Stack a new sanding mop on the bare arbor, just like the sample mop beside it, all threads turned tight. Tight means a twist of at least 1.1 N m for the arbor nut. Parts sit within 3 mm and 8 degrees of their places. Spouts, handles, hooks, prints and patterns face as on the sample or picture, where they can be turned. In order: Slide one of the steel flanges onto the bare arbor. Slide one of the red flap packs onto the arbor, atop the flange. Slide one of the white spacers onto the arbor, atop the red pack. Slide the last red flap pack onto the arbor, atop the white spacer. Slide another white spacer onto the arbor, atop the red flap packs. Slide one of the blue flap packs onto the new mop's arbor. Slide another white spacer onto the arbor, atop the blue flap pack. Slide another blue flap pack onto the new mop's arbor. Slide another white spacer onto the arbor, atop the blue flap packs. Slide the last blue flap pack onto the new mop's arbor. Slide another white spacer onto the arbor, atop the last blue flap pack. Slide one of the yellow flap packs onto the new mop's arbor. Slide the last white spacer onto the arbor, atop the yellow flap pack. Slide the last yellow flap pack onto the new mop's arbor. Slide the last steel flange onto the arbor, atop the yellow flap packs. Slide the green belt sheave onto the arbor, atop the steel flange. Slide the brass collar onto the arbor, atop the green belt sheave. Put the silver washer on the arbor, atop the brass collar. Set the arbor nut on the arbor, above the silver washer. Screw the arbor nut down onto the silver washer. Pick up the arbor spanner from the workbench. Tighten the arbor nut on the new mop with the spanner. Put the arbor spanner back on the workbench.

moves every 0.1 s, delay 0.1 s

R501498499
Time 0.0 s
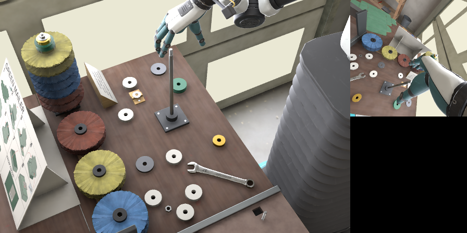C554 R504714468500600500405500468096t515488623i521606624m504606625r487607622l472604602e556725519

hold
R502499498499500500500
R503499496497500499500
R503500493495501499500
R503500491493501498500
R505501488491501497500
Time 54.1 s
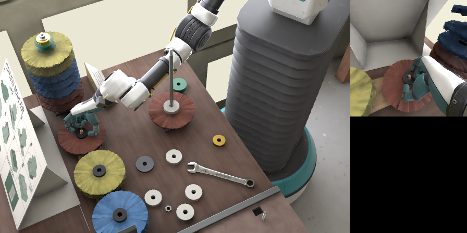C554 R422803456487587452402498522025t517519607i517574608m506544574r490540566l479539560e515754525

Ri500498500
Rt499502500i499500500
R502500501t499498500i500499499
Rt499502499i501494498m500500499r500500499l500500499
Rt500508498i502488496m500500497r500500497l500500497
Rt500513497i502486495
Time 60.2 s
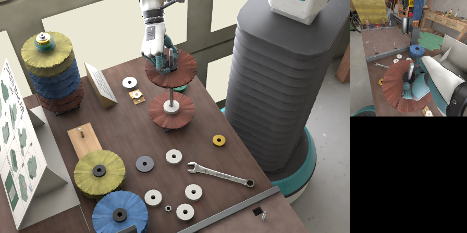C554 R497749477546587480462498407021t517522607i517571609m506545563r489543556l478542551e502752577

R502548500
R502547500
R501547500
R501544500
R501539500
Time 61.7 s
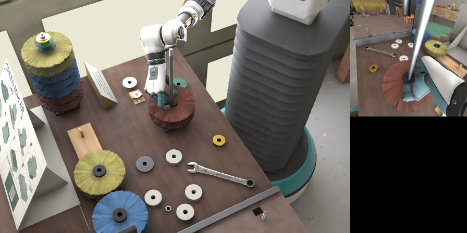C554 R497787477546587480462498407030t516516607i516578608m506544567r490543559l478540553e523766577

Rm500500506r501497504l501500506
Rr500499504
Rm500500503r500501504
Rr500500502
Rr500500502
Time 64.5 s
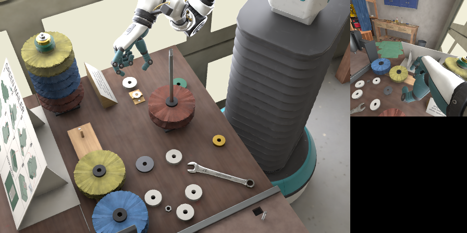C554 R468732465508583445412480457036t515512612i515582613m506544574r490540566l479539559e513761544

R490458494498515504500
R493467496499512503500
R496480498499507502500
hold
hold
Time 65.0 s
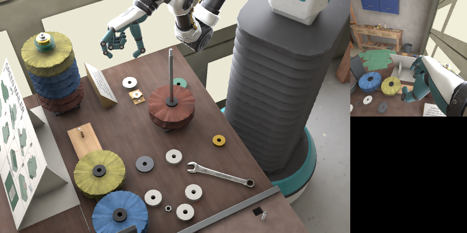C554 R464718462494582442407475474036t515512612i515582613m506544574r490540566l479539559e516755526

hold
hold
hold
hold
hold
hold
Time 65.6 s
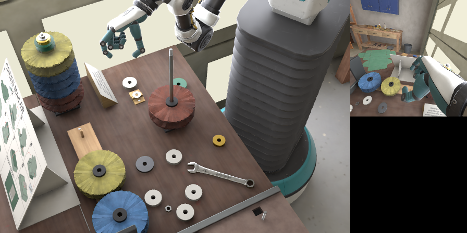C554 R464719462494582443407475474036t515512612i515582613m506544574r490540566l479539559e516755526

B501502499
R503498500 B502507495
R503498499 B504515490
B507523485
B509531480
B512538475
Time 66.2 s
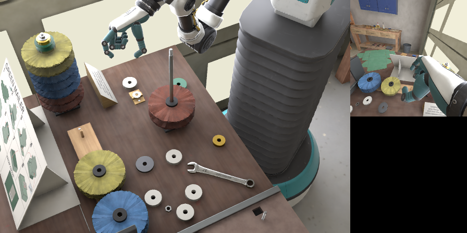C554 R466719462493581443406475477036t515512612i515582613m506544574r490540566l479539559e523755520

B514544471
B516550468
B517556464
B519560461
B521563458
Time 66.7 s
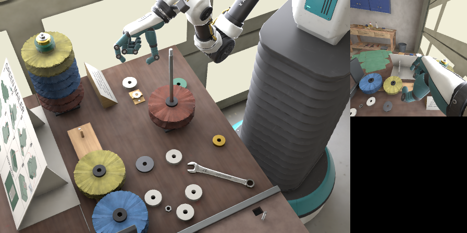C554 R475719456486582444404475488036t515512612i515582613m506544574r490540566l479539559e539755508

B521565457
B522567456
B522568456
B522568455
B521566456
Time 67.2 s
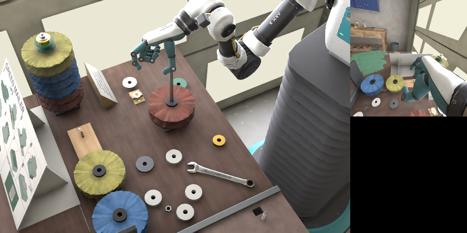C554 R486719447477582447403475504036t515512612i515582613m506544574r490540566l479539559e557755489

B521564458
B520561460
B519558462
B517552466
B515547469
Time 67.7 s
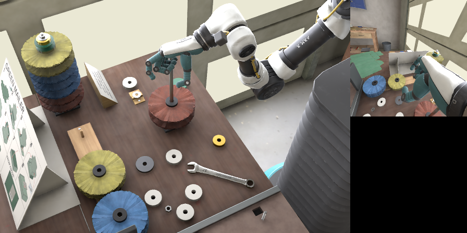C554 R494719438469582451405475519036t515512612i515582613m506544574r490540566l479539559e570755469

B512541473
B510534477
B508527483
B506520487
B504512492
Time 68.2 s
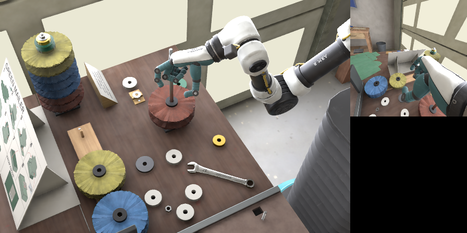C554 R498718432465582454407475527036t515512612i515582613m506544574r490540566l479539559e576755459

hold
hold
hold
hold
hold
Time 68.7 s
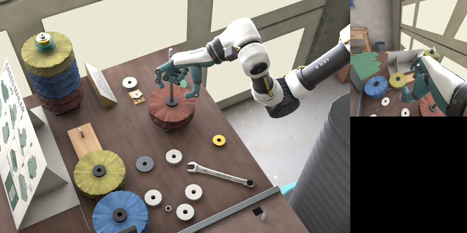C554 R498719432464582454407475528036t515512612i515582613m506544574r490540566l479539559e577755457

hold
hold
hold
hold
hold
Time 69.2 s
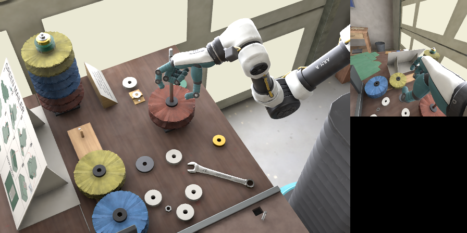C554 R499719431464582455407475528036t515512612i515582613m506544574r490540566l479539559e577755456

hold
R501502499e500504502
R501510499e499511503
R501519499e498520503
R501525499e498526503
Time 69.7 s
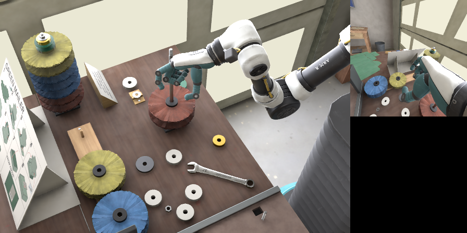C554 R499722431465582455407475528036t515512612i515582613m506544574r490540566l479539559e577760457

R501526499500500500500e498528504
R501524499e497526504
R502519499e495524503
R503512500e491520502
Re491512501
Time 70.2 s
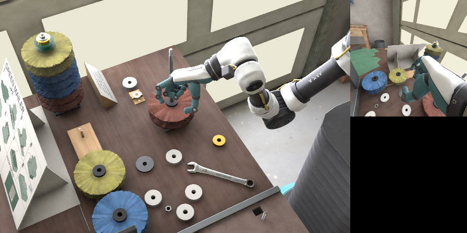C554 R498735431465582455407476528036t515512612i515582613m506544574r490540566l479539559e575773457

hold
hold
hold
hold
R501499499
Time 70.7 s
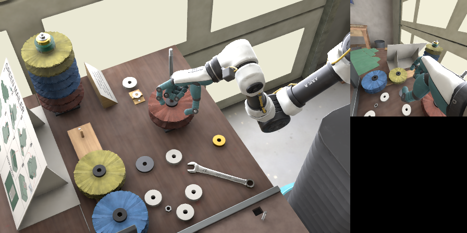C554 R499736431464582455407475528036t515512612i515582613m506544574r490540566l479539559e574774456

R501505499500502500500
R500518500500506498500
R500534501499510497500
R499546502499514496500
R499553503499516495500
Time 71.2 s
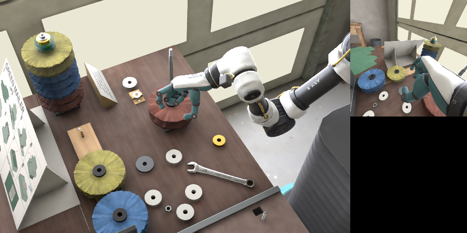C554 R498746432463582457410479538036t515512612i515582613m506544574r490540566l479539559e583780452

R499556502498517495500
R499556502498518495500
R500556502498518495500
R500556502498518495500
R501556502498519495500
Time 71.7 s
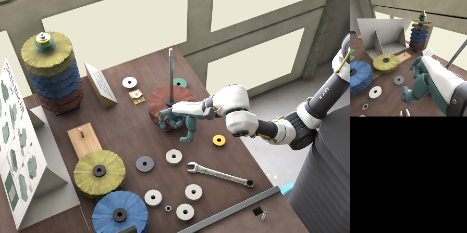C554 R497775434459585467424488564036t515512612i515582613m506544574r490540566l479539559e599787447

R501553503498519495500
R502548504497519496500
R503539505497518497500
R503530505497514498500
R503519504498509500500
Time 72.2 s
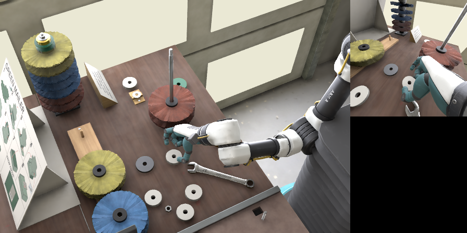C554 R497799436456587476446496584036t515512612i515582613m506544574r490540566l479539559e604788446

R502508502
R501501500500501500500
hold
hold
hold
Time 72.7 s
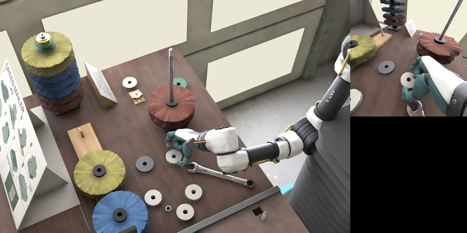C554 R497805437455587478453498588036t515512612i515582613m506544574r490540566l479539559e605789446

hold
hold
R501498500
hold
R501498500
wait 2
R501503500
R502508500
R502511500
R502510499
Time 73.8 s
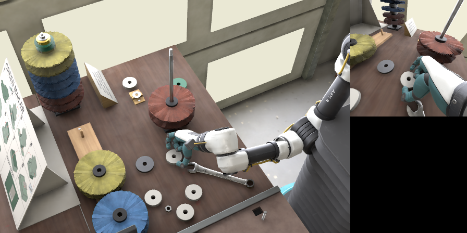C554 R497808438455587478453498588036t515512612i515582613m506544574r490540566l479539559e606789447

R501506499
hold
R501501500
Rt500504495i501495495
hold
Rt500504496i501495496
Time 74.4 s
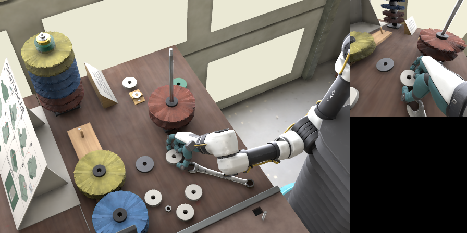C554 R498809437455586478453498588032t516514609i516579610m506544574r490540566l479539559e606789447

Rt499500501i500499500
Rt500504501i501494499m500500498r500500498l500500498
Rt500509500i501490498m500500497r500500497
Rt501512499i502489497m500500497l501500497
Rt501512498m500500497r500500497
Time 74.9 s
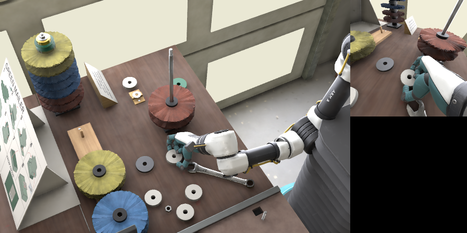C554 R497810438455587478453498588029t516516609i516577608m506544572r490540564l479540558e606789447

Rm500500497r500500497l501500498
Ri501490497m500500497l500500498
Rm500500497r500500497l500500498
hold
R501495500m500500497r500501497l500501498
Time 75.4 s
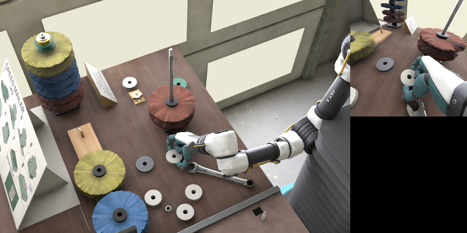C554 R498810438455587478453498588029t516517609i516577608m506544567r490540560l479540554e606789447

R501490499
R501483499500499500500m500500497r500501498l500501498
R501476497500495500500
R500469496500490500500m500501498r499501498l500501498
R500463495500485500500
